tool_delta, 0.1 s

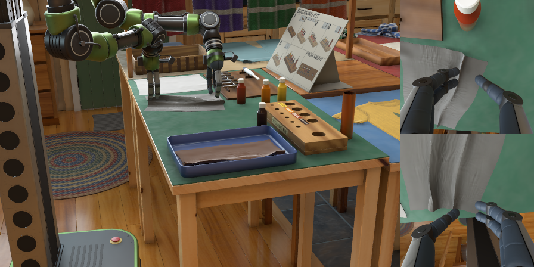R -184 529 1781, 0 100 0, 23 0 -97, 28, tips 0 -23 145, 12 23 146, -12 22 146. L 39 531 1781, -1 100 1, 23 1 -97, 29, tips 0 23 145, 12 -23 147, -12 -23 147. Base. Camera 1389, -1 36 93, 100 3 0

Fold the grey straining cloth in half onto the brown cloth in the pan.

R497506514499500500493t500504500i500496500m500496500 L494514514500500500492t500496500i500505500m500505500 B500500500
